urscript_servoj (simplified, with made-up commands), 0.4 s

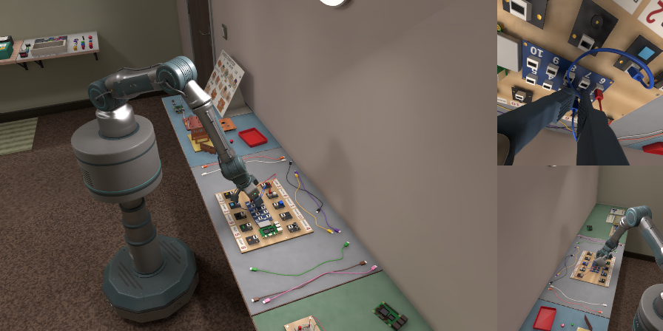R joints 74 63 88 54 31 -109, 302 -580 45, 44 -3 -90, 21 98 7, 9. Torso joints 308. Base. Camera -499 -1428 1063, 54 60 -58, 73 -68 -3
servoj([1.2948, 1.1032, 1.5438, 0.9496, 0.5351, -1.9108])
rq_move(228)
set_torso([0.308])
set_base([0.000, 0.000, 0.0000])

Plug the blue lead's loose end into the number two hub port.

servoj([1.2946, 1.1171, 1.5326, 0.9495, 0.5342, -1.9114])
rq_move(236)
set_base([0.000, 0.000, 0.0002])
